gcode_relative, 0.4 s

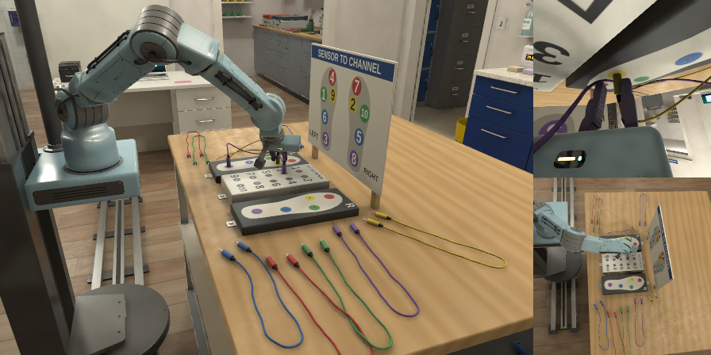R 578 -159 48, 27 45 -85, -86 51 0, 23. Base. Camera 205 -1212 480, 28 87 -41, 95 -31 0

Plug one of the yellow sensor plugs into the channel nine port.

G91 G1 X-4.5 Y-0.5 Z52.6 A-0.1 B0.3 C0.2 S22.7
